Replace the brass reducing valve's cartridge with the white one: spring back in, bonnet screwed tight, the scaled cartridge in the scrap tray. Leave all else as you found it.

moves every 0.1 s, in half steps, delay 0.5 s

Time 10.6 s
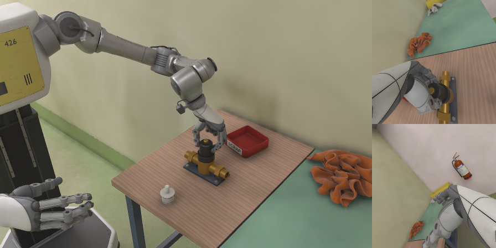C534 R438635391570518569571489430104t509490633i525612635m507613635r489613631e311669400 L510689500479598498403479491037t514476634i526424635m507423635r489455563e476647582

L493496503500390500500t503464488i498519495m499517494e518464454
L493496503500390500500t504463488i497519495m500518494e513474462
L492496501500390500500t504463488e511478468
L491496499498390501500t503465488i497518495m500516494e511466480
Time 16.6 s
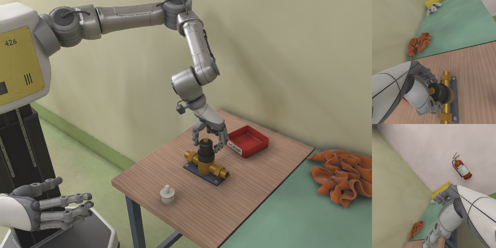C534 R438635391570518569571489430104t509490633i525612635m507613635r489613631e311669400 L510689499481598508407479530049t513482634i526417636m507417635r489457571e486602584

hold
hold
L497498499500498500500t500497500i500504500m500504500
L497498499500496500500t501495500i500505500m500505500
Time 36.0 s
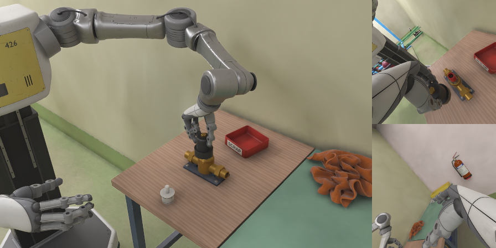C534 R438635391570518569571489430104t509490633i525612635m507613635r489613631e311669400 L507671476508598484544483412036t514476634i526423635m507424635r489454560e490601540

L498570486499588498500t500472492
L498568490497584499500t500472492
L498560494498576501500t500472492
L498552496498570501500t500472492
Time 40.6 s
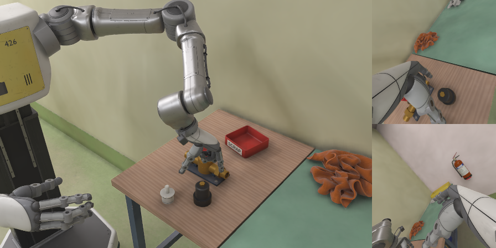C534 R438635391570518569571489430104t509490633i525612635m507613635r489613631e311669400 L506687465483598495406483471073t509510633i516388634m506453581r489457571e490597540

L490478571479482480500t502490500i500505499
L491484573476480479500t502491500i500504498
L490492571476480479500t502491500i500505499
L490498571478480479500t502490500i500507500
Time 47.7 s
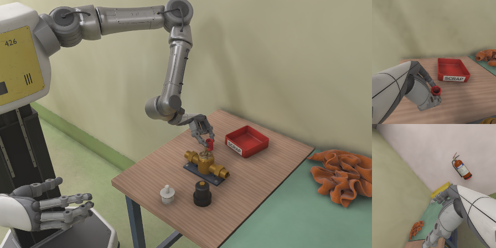C534 R438635391570518569571489430104t509490633i525612635m507613635r489613631e311669400 L513709532549580465442500418013t515469634i516428635m507452568r489453560e486607583

L495408478499506498500t500503500i500498500m500501505r500502504
L493416457499510498500m500501506r500503507e497452503
L491438437499516498500m500500506r500503507
L491462415499522498500t500501500m500500507r500501506
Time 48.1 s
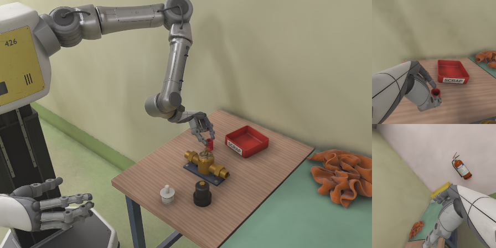C534 R438635391570518569571489430104t509490633i525612635m507613635r489613631e312669400 L513703532549580465442500418015t515470634i517426635m507452568r489453560e485603586

L489484405497524499500m500500506r500500504
L487500406497524497500m500500502r500500503
L489514425497520497500m500500502
L492526454497514499500
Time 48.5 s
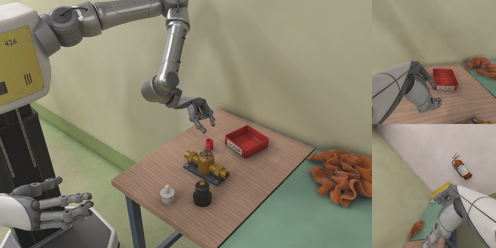C534 R438635391570518569571489430104t509490633i525612635m507613635r489613631e312669400 L512686523547579461436500423018t515473634i517424635m507453573r489456567e484594587

L495534478
L497536493
L498528501
L497514503
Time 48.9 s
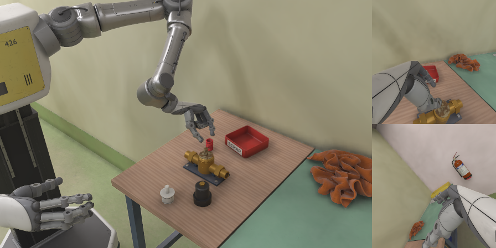C534 R438635391570518569571489430104t509490633i525612635m507613635r489613631e312669400 L509686502540578453424500436019t515474634i517424635m507453579r489457571e488598577

hold
hold
L498496501
hold
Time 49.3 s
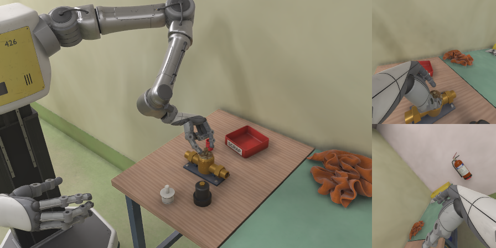C534 R438635391570518569571489430104t509490633i525612635m507613635r489613631e311669400 L509693500539578451423500437019t515474634i517424635m507453580r489457571e489603573

hold
hold
L500496500
hold
L498498501
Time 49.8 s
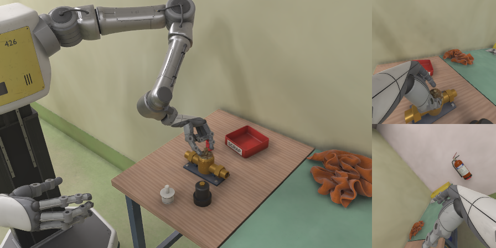C534 R438635391570518569571489430104t509490633i525612635m507613635r489613631e311669400 L509693500539578451423500437019t515474634i517424635m507453580r489457571e489603573

hold
Lt500499500i499501500
Lt501496500i500505500
L496498502t501493500i500508500
Lt502490500i501510500
Lt502490500i501510500
Lt500497499i500505498
Lt501485495i502517494m500500498r500500498
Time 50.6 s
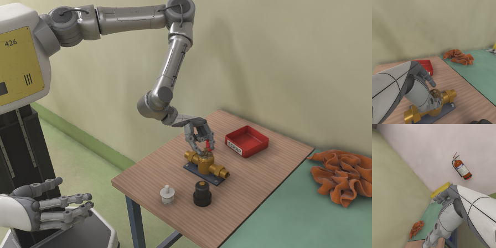C534 R438635391570518569571489430104t509490633i525612635m507613635r489613631e311669400 L509693500539578451423500437018t515473634i516425635m507453580r489457571e489603573

Lt503471487i505529486m500500496r500500497
L498496501t504463481i507536480r500500497
L496486502t504464482i507534481m500500497r500500497
L496476502t504463481i507535480m500500497r500500497
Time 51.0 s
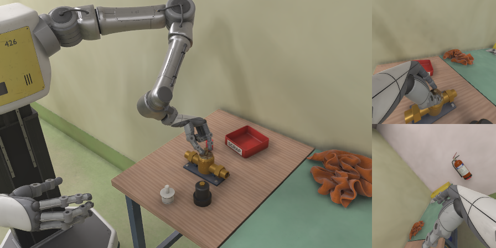C534 R438635391570518569571489430104t509490633i525612635m507613635r489613631e311669400 L509693500539578451423500437003t516463634i517436636m507453580r489457571e489603573

L498466501t504464481m500500497r500500497e499476503
L496462500t504464481m500500497r500499497
L494454500t504464482m500500497r500499497
L496454502t504464482m500500497r500499497
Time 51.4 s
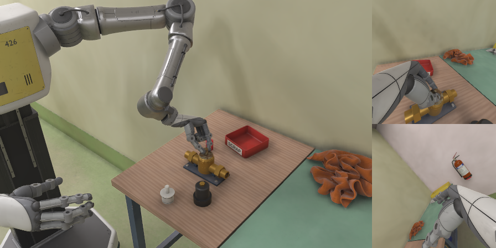C534 R438635391570518569571489430104t509490633i525612635m507613635r489613631e311669400 L509693501539578452423500437000t517462633i518438634m507453576r489457568e489603573

L496456502t504464482m500500497r500499497
L496466502t504465482m500500497
L497484499t504465482i507535480m500499497r500499499
Lt504465482r500498499
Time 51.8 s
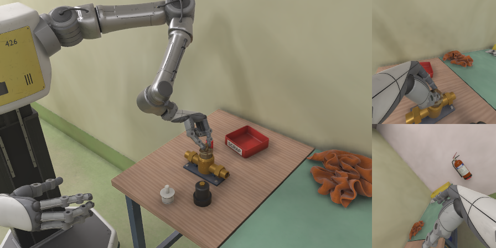C534 R438635391570518569571489430104t509490633i525612635m507613635r489613631e311669400 L509687501539578452423500437000t517461633i517438634m507452572r489456564e488598574

Lt504465482
L498498501t504465482
Lt504465482
Lt504465482
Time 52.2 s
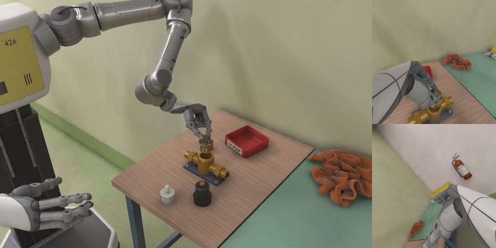C534 R438635391570518569571489430104t509490633i525612635m507613635r489613631e311669400 L509680501539578451423500437000t517461633i518438634m507452568r489455561e487595577

Lt504465482
L496498502t504465482
Lt504465482
Lt504465482
L498498501t504465482
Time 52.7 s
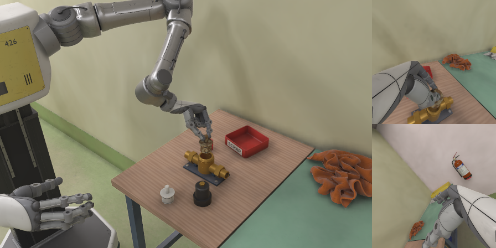C534 R438635391570518569571489430104t509490633i525612635m507613635r489613631e311669400 L509680501539578451423500437000t517461633i518438635m507451568r489453560e487595577

Lt504465482
L505498507t503466483i506534481
L516498517t503467484i506533482
L531498533t503468485i506532483
L549496551500496500500t503469485i506531483
L562496563500492500500t503469486i506531484
L568496567500488500500t503469486
L571496568500484500500t503470486
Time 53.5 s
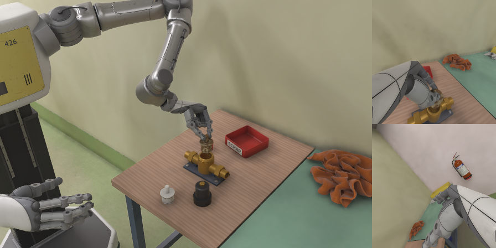C534 R438635391570518569571489430104t509490633i525612635m507613635r489613631e311669400 L511680502539578451423500437000t517461633i518438635m507451568r489453560e487594579

L571496568501482497500t503469486e488488524
L568498567501482497500t503470486i506530485e492492516
L568502565500482500500t503470486e494496511
L558512556500484500500t503470486
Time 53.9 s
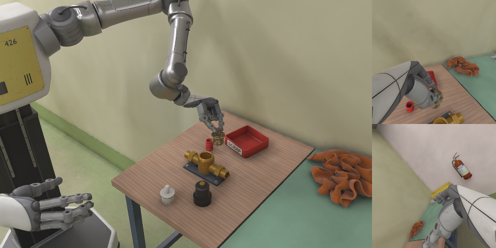C534 R438635391570518569571489430104t509490633i525612635m507613635r489613631e311669400 L524680514542578454426499433000t517461633i517438635m507451567r489453560e483591589

L544528545500488500500t503470486
L527548530t503470486
L513566516501496497500t503470486
L502566506t503470486
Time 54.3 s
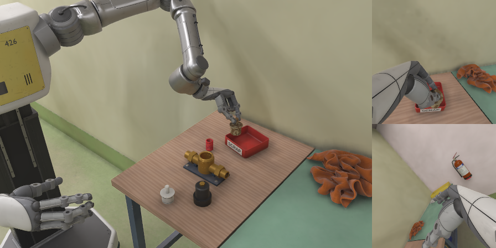C534 R438635391570518569571489430104t509490633i525612635m507613635r489613631e311669400 L540681529547578460435500424000t517461633i517438635m507451567r489453560e480589594

L498554501t503470486
L497538499500500500500t502470486
L496526502t502470486
L496514502t502470486
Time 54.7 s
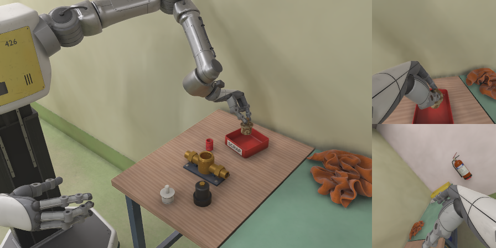C534 R438635391570518569571489430104t509490633i525612635m507613635r489613631e311669400 L548691536550578462440500420000t517461633i517438635m507451567r489453560e482594592

L496504500t502470486
Lt502470486
Lt502470486
Lt502470486
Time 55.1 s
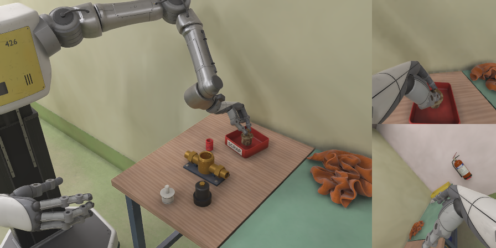C534 R438635391570518569571489430104t509490633i525612635m507613635r489613631e311669400 L548701536550578463440500420000t517461633i517438635m507451567r489453560e484600588

Lt502470486
Lt501477491i504524490
L498498501500498500500t500492497i501508497
L498498501500496500500t500501500i499500500
Li498499500
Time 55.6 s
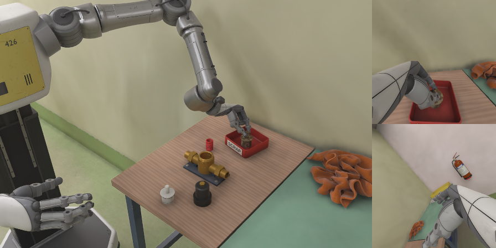C534 R438635391570518569571489430104t509490633i525612635m507613635r489613631e311669400 L548702536550578463440500420000t517461633i517438635m507451567r489453560e484601588

hold
Lt500500499i500499500
L496494500t500502499i500497499
L497480499t499506500i499494499m500501503r500502503
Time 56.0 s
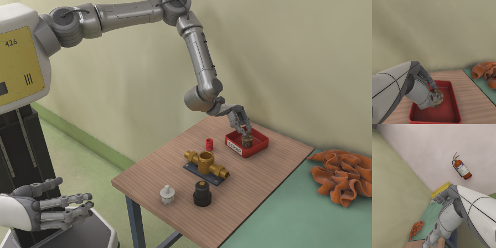C534 R438635391570518569571489430104t509490633i525612635m507613635r489613631e311669400 L548702537551578464442500419002t516463633i518437635m507451567r489453560e484601587

L497464499t499506501i499493500m500501505r500503507
L490456496500502500500i499496501m499501509r500503507
L480456489500504500500r500502507e496476506
L462464470500510500500e498482501
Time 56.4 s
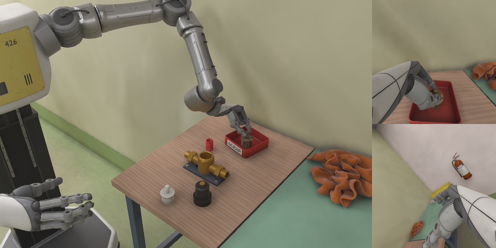C534 R438635391570518569571489430104t509490633i525612635m507613635r489613631e311669400 L548701536551578464442500419005t516465633i517435635m507451568r489453560e484601587

L442476452500518500500m500500502r500500503e501490493
L428488439500522500500m500500502
L422494435500522500500m500500502r500500501
L419498434503524501500m500500502r500500501
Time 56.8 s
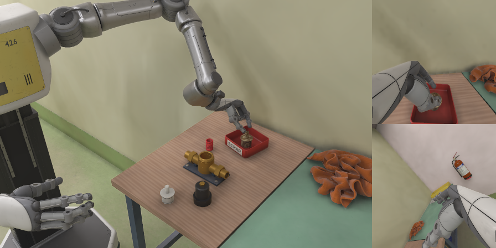C534 R438635391570518569571489431104t509490633i525612635m507613635r489613631e311669400 L546694535550578463441500420013t515470634i516428635m507453576r489457568e483596590

L419498434503524501500m500500502
L418498432500524500500
L419500434500524500500e515516457
L419500434501524502500e515514453
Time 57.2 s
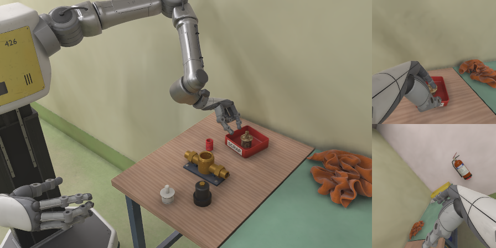C534 R438635391570518569571489430104t509490633i525612635m507613635r489613631e312669400 L532691523544578456430500429013t515470634i516429636m507453578r489457571e483595589

L421498433501524502500e515518451
L419498434500524500500e514524449
L419500434500524500500e514524440
L419502434501522502500
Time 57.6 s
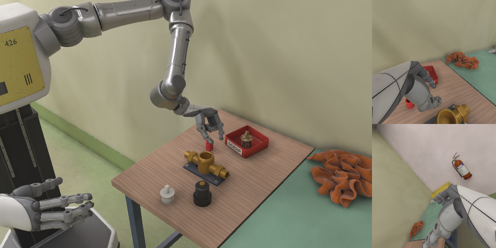C534 R438635391570518569571489430104t509490633i525612635m507613635r489613631e312669400 L514691508536579450418501443013t515470634i516429636m507453580r489457571e486597582

L421506433501518502500
L424514436500512500500
L428518441500508500500
L443516454
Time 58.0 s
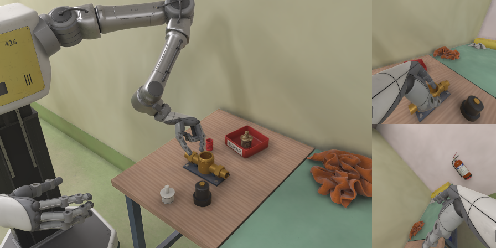C534 R438635391570518569571489430104t509490633i525612635m507613635r489613631e311669400 L497691493526580446409501458013t515470634i516429636m507453580r489457571e489602571

L462510470
L479506487
hold
hold
